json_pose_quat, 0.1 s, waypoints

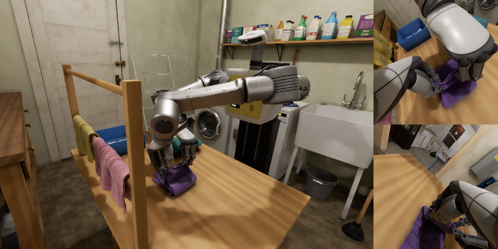R 612 82 880, 10 16 -98, -1 99 16, 2, tips 17 39 135, 25 57 137, 7 57 137, -11 52 132. L 705 80 880, -15 24 -96, 4 97 23, 2, tips 17 -43 134, 25 -60 135, 6 -62 135, -12 -55 131. Base. Camera 1026 521 1252, -63 -69 -34, -75 66 4
{"right": {"position": [0.612, 0.082, 0.880], "rotation": [0.051, -0.003, 0.995, 0.080], "gripper": 0.002, "thumb": [0.017, 0.039, 0.135], "index": [0.025, 0.057, 0.137], "middle": [0.007, 0.057, 0.137], "ring": [-0.011, 0.052, 0.132]}, "left": {"position": [0.705, 0.080, 0.880], "rotation": [0.078, -0.012, -0.990, -0.118], "gripper": 0.002, "thumb": [0.017, -0.043, 0.134], "index": [0.025, -0.060, 0.135], "middle": [0.006, -0.062, 0.135], "ring": [-0.012, -0.055, 0.131]}, "base": [0.000, 0.000, 0.000]}

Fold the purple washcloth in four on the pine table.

{"right": {"position": [0.611, 0.061, 0.872], "rotation": [0.050, -0.001, 0.995, 0.088], "gripper": 0.000, "thumb": [0.019, 0.061, 0.126], "index": [0.021, 0.041, 0.130], "middle": [0.006, 0.048, 0.132], "ring": [-0.011, 0.051, 0.131]}, "left": {"position": [0.705, 0.059, 0.873], "rotation": [0.076, -0.017, -0.987, -0.143], "gripper": 0.000, "thumb": [0.018, -0.060, 0.126], "index": [0.023, -0.050, 0.131], "middle": [0.006, -0.055, 0.132]}, "base": [0.000, -0.001, 0.000]}
